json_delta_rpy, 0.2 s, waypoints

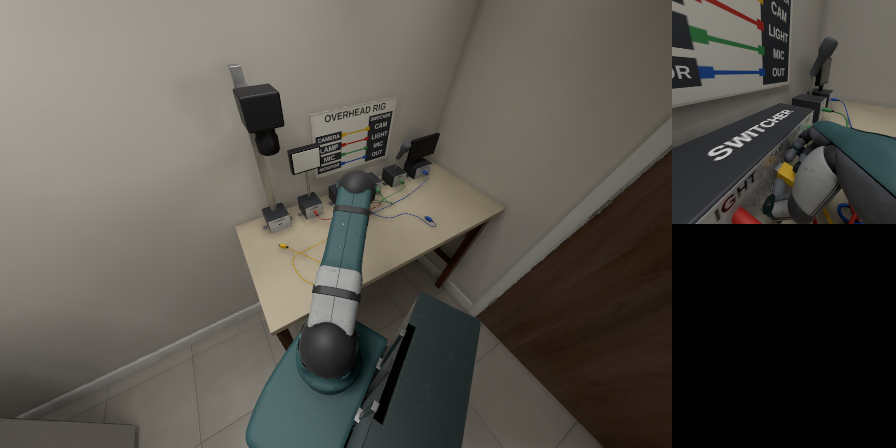R 348 -698 890, 59 -28 -76, -32 -94 10, 16, tips 17 25 106, 17 69 108, 7 43 73. Base. Head -59 47. Camera -19 104 1629, 36 -59 -73, -86 -52 0

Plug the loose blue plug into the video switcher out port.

{"arm": {"position": {"x": -0.5, "y": 0.7, "z": -0.2}, "thumb": {"thumb_x": -0.4, "thumb_y": -0.6, "thumb_z": -0.3}, "index": {"index_x": 0.1, "index_y": -0.2, "index_z": -0.1}, "middle": {"middle_x": 0.0, "middle_y": 0.2, "middle_z": 0.6}}}
